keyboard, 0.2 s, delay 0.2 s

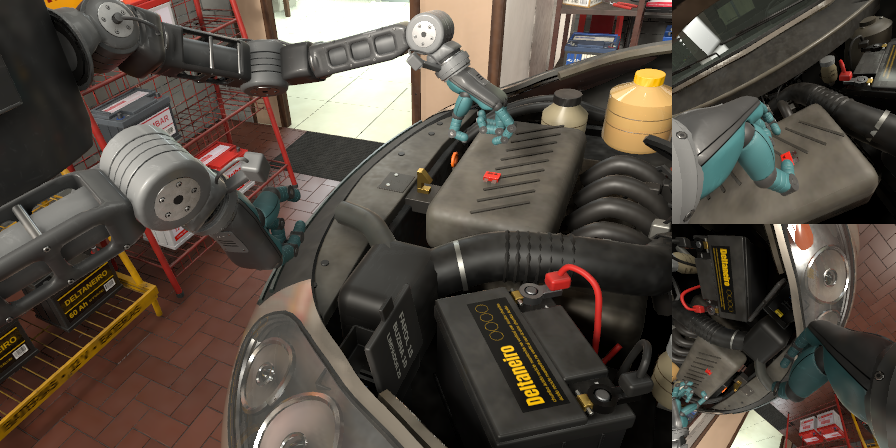R -87 368 546, 39 23 89, 4 96 -27, 13, tips 15 26 124, 16 66 125, 6 43 73, -10 40 65. L 217 483 888, -4 99 -16, -88 4 47, 27, tips 16 -18 107, 16 -76 107, 6 -44 74, -10 -40 66. Camera 1367, -6 58 81, 100 10 0

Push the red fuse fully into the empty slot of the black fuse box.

R> d4 f6 w16 i10 e3 z6 L> d7 f5 w2
